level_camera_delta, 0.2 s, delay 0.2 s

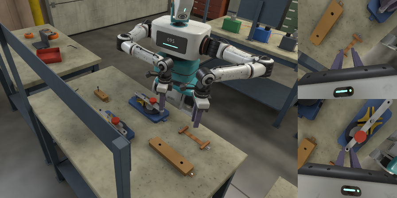R 99 776 949, 0 100 0, 28 0 96, 19. L 248 734 783, 0 100 0, -4 0 100, 32. Base. Camera 862, 2 61 79, 100 -3 0

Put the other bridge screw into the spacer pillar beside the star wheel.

R454452523500472500509 L500500500500500500499 B500500500
